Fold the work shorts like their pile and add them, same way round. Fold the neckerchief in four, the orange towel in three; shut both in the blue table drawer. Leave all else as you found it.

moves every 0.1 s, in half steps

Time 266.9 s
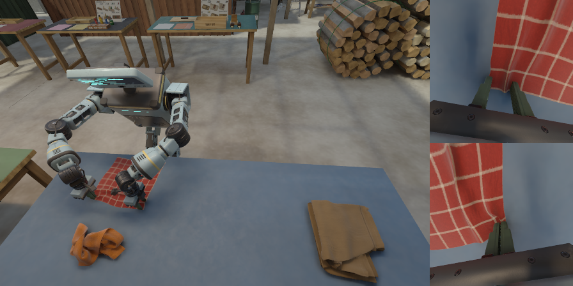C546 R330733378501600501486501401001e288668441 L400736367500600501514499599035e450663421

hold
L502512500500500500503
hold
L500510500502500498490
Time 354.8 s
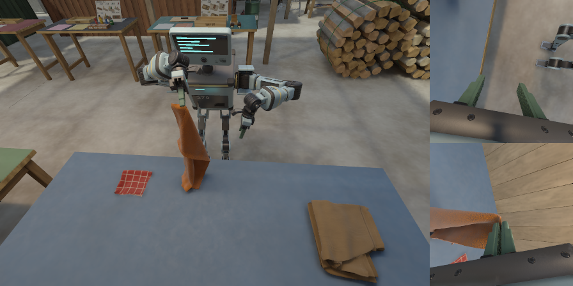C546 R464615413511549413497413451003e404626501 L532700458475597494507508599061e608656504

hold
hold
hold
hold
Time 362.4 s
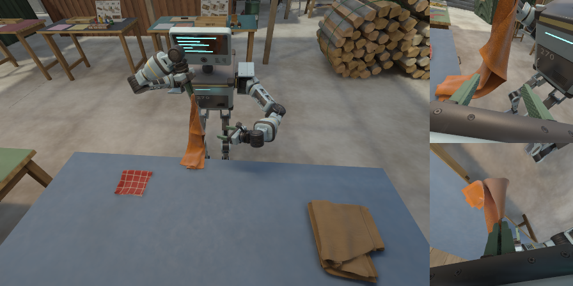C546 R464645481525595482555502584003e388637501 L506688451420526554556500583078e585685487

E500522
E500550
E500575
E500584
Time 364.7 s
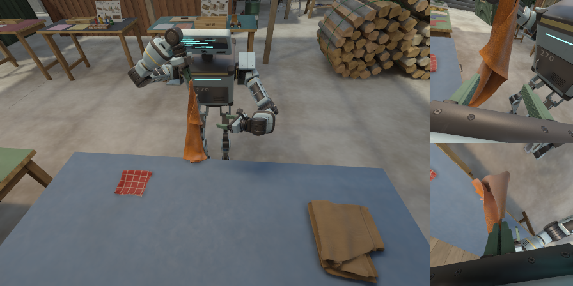C546 R464626482524595480555504584003e394624500 L506669451420526554557501582078e573680488

R500458500e505462505 L500458500e479464507
R500458500e505462507 L500458500e479462507
R500460500e505464507 L500460500e477462508
R500466498e503468508 L500464500e475462510
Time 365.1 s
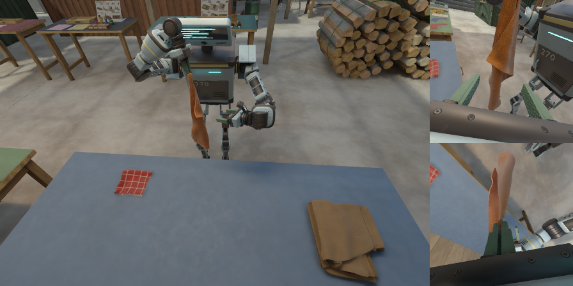C546 R464615482524595480555504584003e395616501 L506659452420526554557502582078e568671490

R500474498e500472510 L500474498502498498500e473462512
R499486496502500500500e499482508 L500488498e473470512
R499500494 L500502498502500500500e479490507
R499506494502500500500
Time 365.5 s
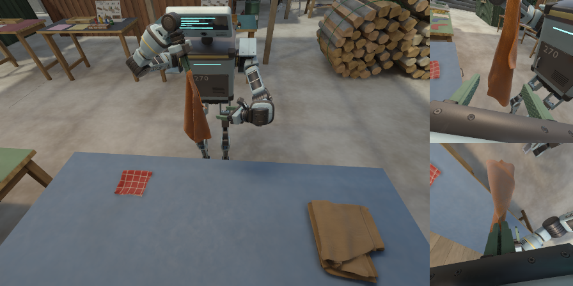C546 R464612481525595481555503584003e395612503 L506656451420526554556500583078e563665492

hold
L500492500
R501496504
hold
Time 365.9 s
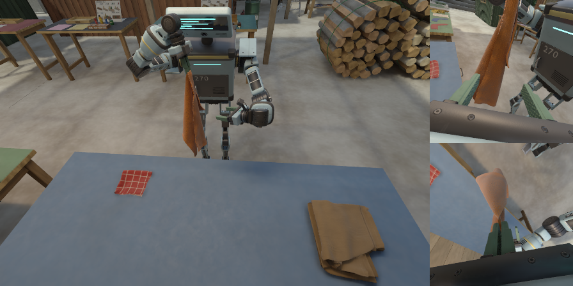C546 R464612481525595481555502584003e395613503 L506656451420526554556500583078e563666492

hold
hold
hold
hold
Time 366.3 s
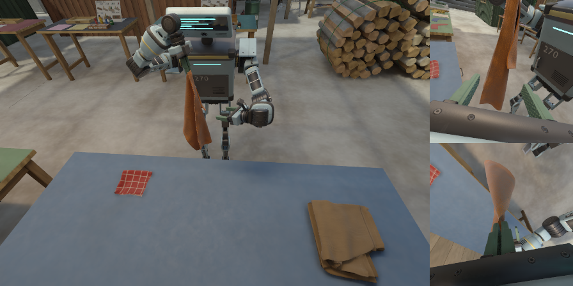C546 R464612481525595481555502584003e395613503 L506656451420526554556500583078e563666492

hold
hold
hold
hold
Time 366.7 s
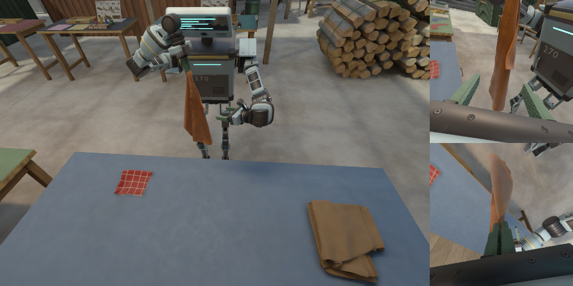C546 R464612481525595481555502584003e395613503 L506656451420526554556500583078e563666492

hold
hold
hold
hold
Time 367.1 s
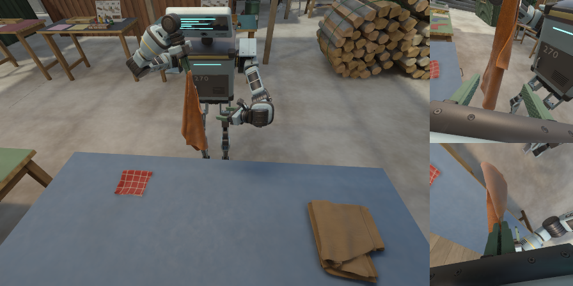C546 R464612481525595481555502584003e395613503 L506656451420526554556500583078e563666492

hold
hold
hold
hold
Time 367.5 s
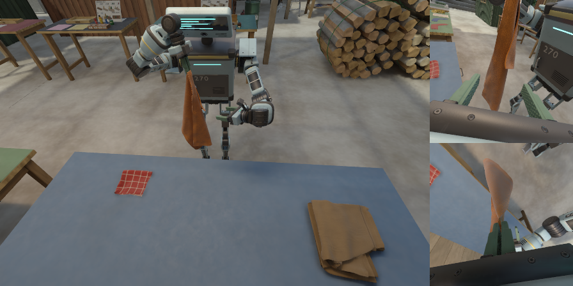C546 R464612481525595481555502584003e395612503 L506656451420526554556500583078e563666492

hold
hold
hold
hold
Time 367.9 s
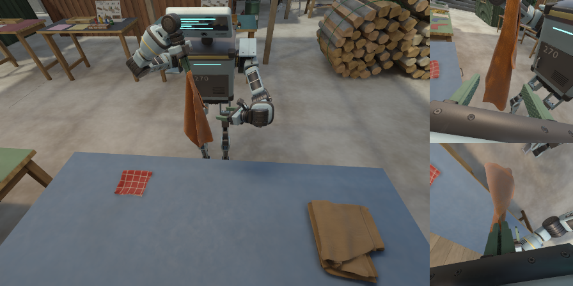C546 R464612481525595481555502584003e395612503 L506656451420526554556500583078e563666492

hold
hold
hold
hold
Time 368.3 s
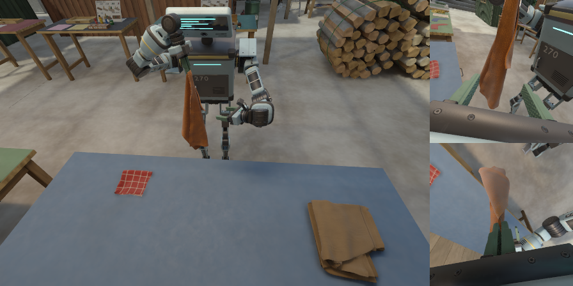C546 R464612481525595481555502584003e395612503 L506656451420526554556500583078e563666492

hold
hold
hold
hold
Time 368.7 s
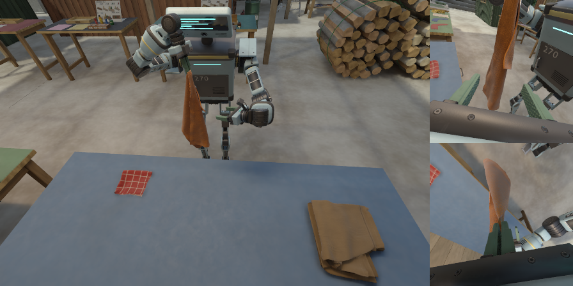C546 R464612481525595481555502584003e395612503 L506656451420526554556500583078e563666492

hold
hold
hold
hold
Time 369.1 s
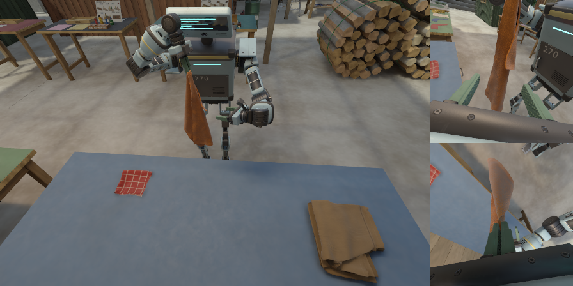C546 R464612481525595481555502584003e395612503 L506656451420526554556500583078e563666492

hold
hold
hold
hold
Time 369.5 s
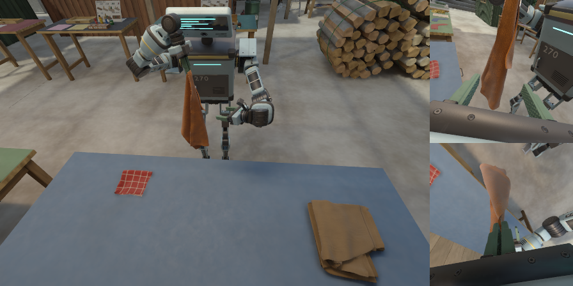C546 R464612481525595481555502584003e395612503 L506656451420526554556500583078e563666492

hold
hold
hold
hold
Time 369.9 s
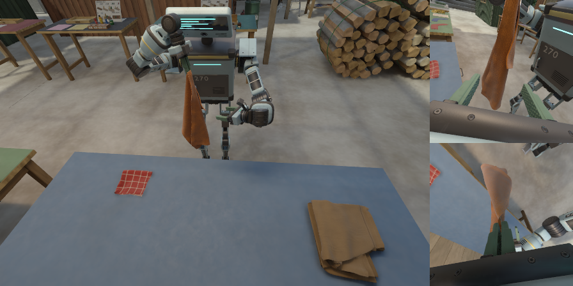C546 R464612481525595481555502584003e395612503 L506656451420526554556500583078e563666492

hold
hold
hold
hold
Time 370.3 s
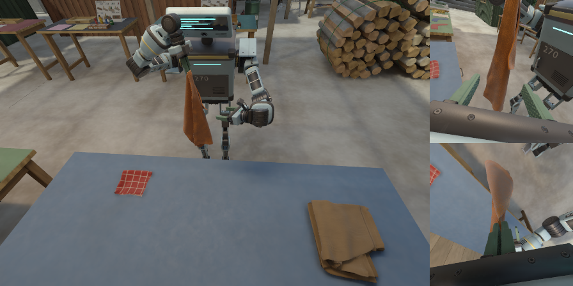C546 R464612481525595481555502584003e395612503 L506656451420526554556500583078e563666492

hold
hold
hold
hold
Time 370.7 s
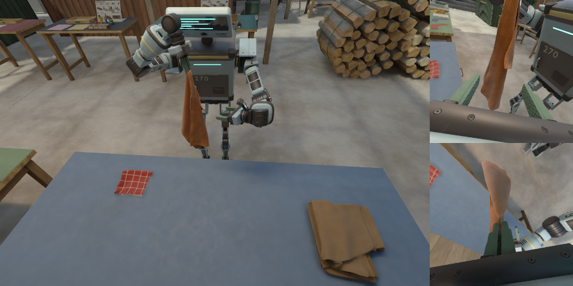C546 R464612481525595481555502584003e395612503 L506656451420526554556500583078e563666492

hold
hold
hold
hold
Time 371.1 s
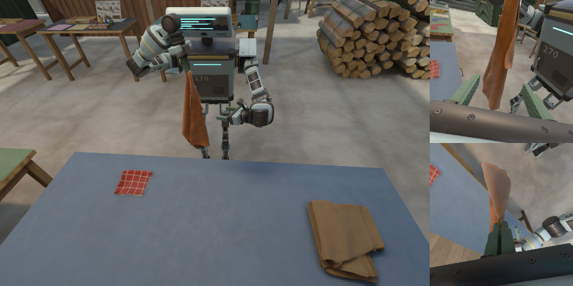C546 R464612481525595481555502584003e395612503 L506656451420526554556500583078e563666492

hold
hold
hold
hold
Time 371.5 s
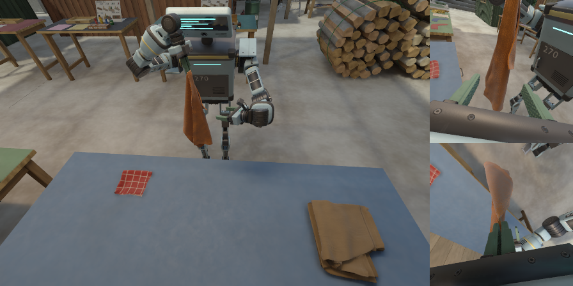C546 R464612481525595481555502584003e395612503 L506656451420526554556500583078e563666492

hold
hold
hold
hold
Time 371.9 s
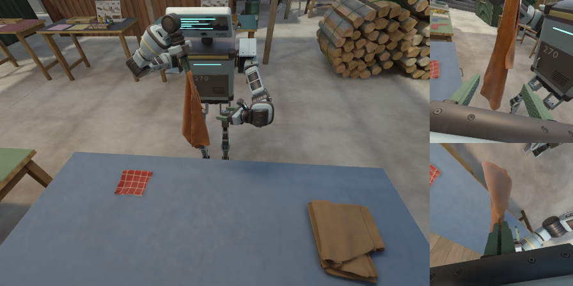C546 R464612481525595481555502584003e395612503 L506656451420526554556500583078e563666492

hold
hold
hold
hold
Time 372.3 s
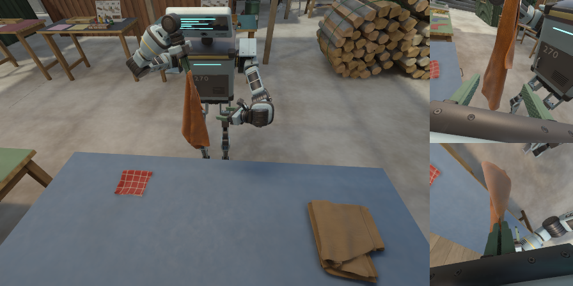C546 R464612481525595481555502584003e395612503 L506656451420526554556500583078e563666492

hold
hold
hold
hold
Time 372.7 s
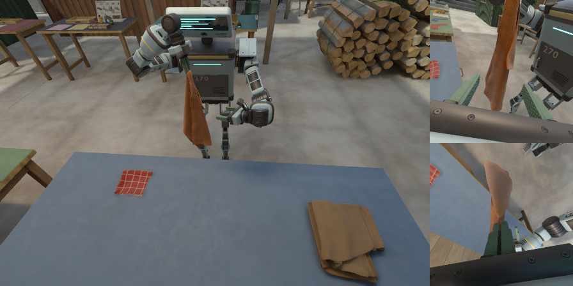C546 R464612481525595481555502584003e395612503 L506656451420526554556500583078e563666492

hold
hold
hold
hold
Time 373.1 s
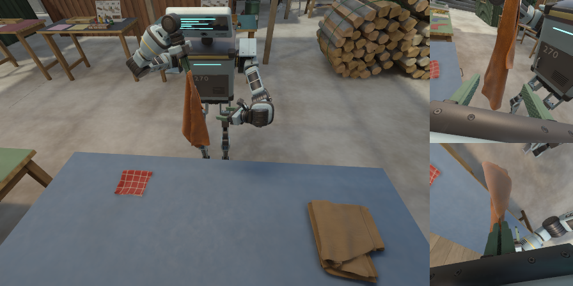C546 R464612481525595481555502584003e395612503 L506656451420526554556500583078e563666492

hold
hold
hold
hold
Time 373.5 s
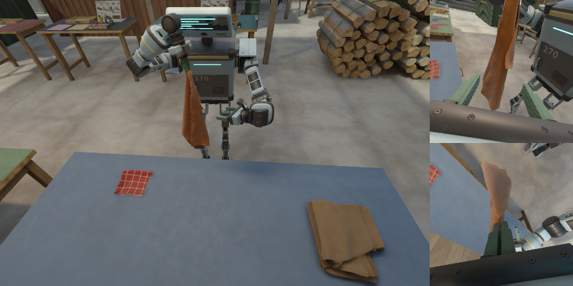C546 R464612481525595481555502584003e395612503 L506656451420526554556500583078e563666492

hold
hold
hold
hold
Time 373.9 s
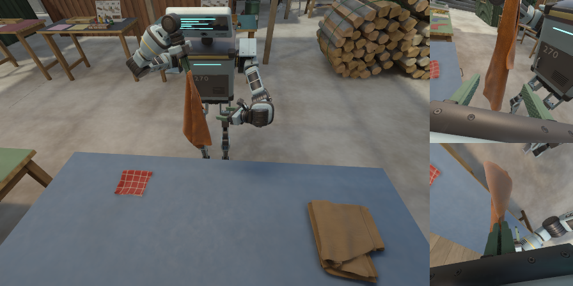C546 R464612481525595481555502584003e395612503 L506656451420526554556500583078e563666492

hold
hold
hold
hold
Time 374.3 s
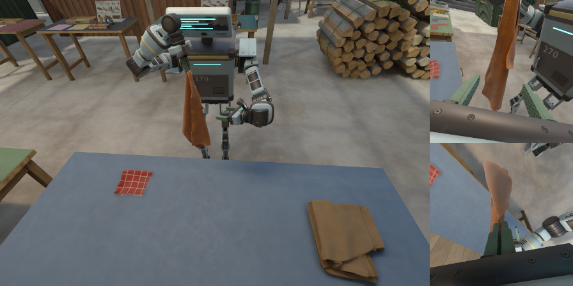C546 R464612481525595481555502584003e395612503 L506656451420526554556500583078e563666492

hold
hold
hold
hold
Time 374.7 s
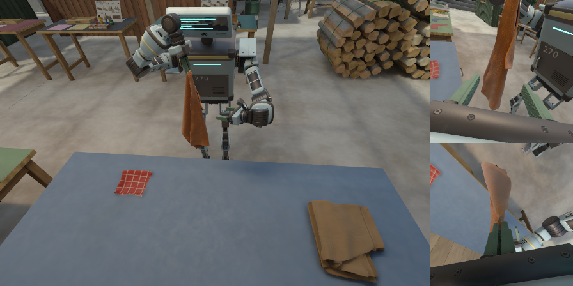C546 R464612481525595481555502584003e395612503 L506656451420526554556500583078e563666492

hold
hold
hold
hold
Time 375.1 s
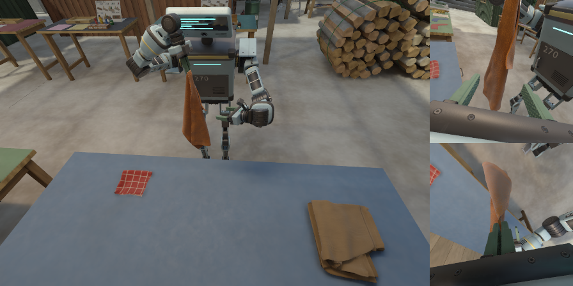C546 R464612481525595481555502584003e395612503 L506656451420526554556500583078e563666492

hold
hold
hold
hold
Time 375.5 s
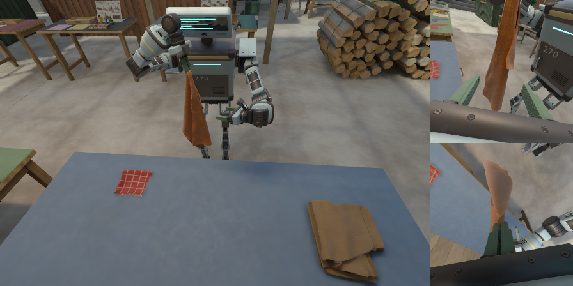C546 R464612481525595481555502584003e395612503 L506656451420526554556500583078e563666492

hold
hold
hold
hold
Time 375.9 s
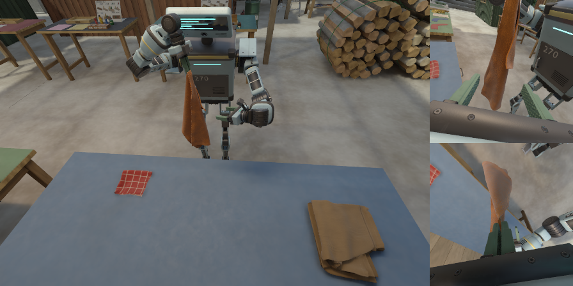C546 R464612481525595481555502584003e395612503 L506656451420526554556500583078e563666492

hold
hold
hold
hold
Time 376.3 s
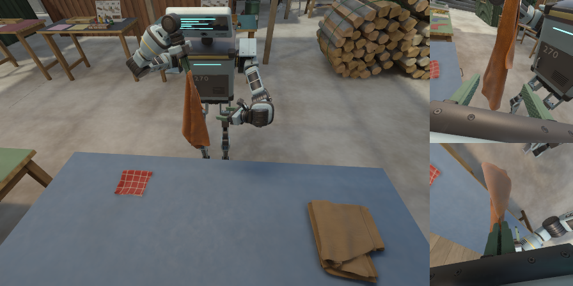C546 R464612481525595481555502584003e395612503 L506656451420526554556500583078e563666492

hold
hold
hold
hold
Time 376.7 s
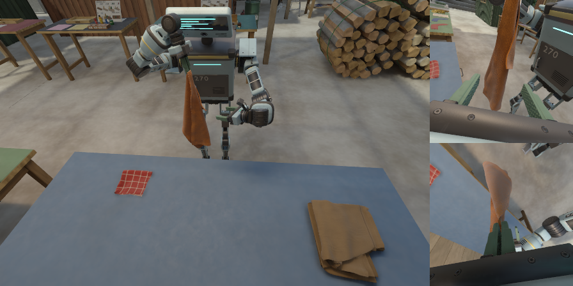C546 R464612481525595481555502584003e395612503 L506656451420526554556500583078e563666492

hold
hold
hold
hold
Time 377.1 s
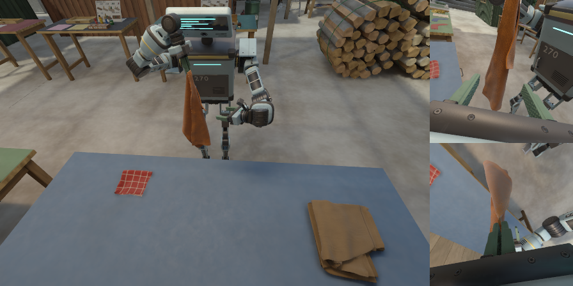C546 R464612481525595481555502584003e395612503 L506656451420526554556500583078e563666492

hold
hold
hold
hold
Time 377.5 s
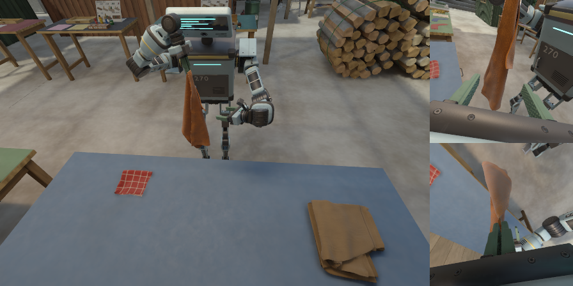C546 R464612481525595481555502584003e395612503 L506656451420526554556500583078e563666492

hold
hold
hold
hold
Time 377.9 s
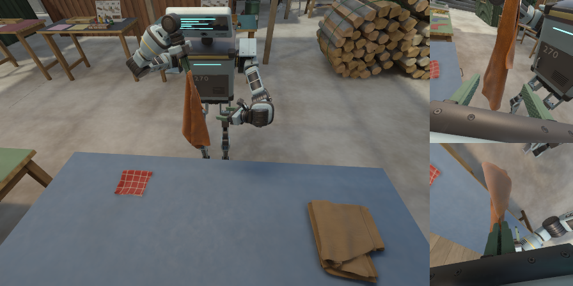C546 R464612481525595481555502584003e395612503 L506656451420526554556500583078e563666492

hold
hold
hold
hold
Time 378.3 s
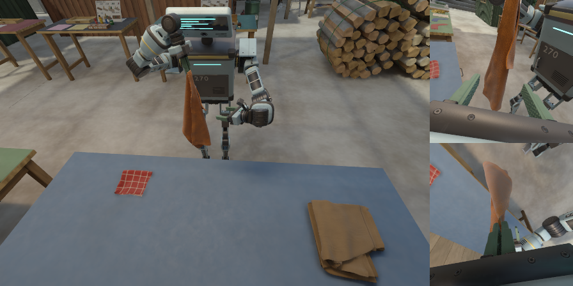C546 R464612481525595481555502584003e395612503 L506656451420526554556500583078e563666492

hold
hold
hold
hold
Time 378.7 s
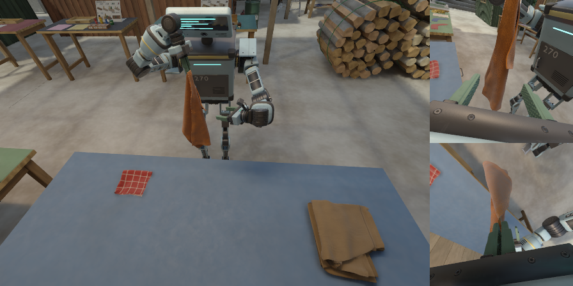C546 R464612481525595481555502584003e395612503 L506656451420526554556500583078e563666492

hold
hold
hold
hold
L489500506503504495497e495490495
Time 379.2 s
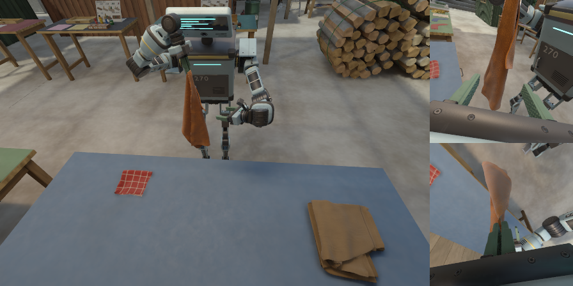C546 R464612481525595481555502584003e395612503 L506656451420526554556500583078e563666492

L473502512506510489487e490478489
L459502520508518483500e480468485
L452504527511522478489e469460482
L450502532511524478500e469452482
